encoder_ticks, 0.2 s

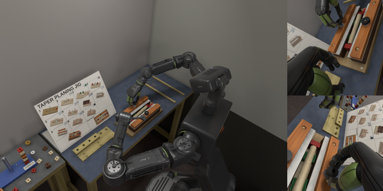R joints 99 40 -108 95 112 -45 -26, 499 -92 115, -2 -1 -100, 33 94 -2, 22, tips 15 27 125, 24 63 126, 7 64 125, -10 43 56, -22 42 51. L joints 90 57 -91 123 78 -54 20, 423 124 138, 0 0 -100, -64 77 0, 37, tips 15 -21 124, 24 -72 126, 6 -73 125, -10 -40 66, -22 -39 59. Torso joints 439. Base. Camera -57 835 1204, 34 -64 -68, -85 -52 7
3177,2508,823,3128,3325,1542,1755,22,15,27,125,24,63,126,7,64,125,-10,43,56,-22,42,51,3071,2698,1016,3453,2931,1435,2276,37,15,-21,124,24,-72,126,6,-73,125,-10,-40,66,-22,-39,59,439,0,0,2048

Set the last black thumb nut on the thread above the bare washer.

3180,2509,827,3129,3327,1537,1756,8,16,38,122,23,57,124,6,61,123,-10,43,56,-21,41,51,3071,2698,1016,3453,2931,1435,2276,37,15,-20,124,24,-73,126,6,-72,125,-10,-40,66,-21,-39,59,440,0,0,2048
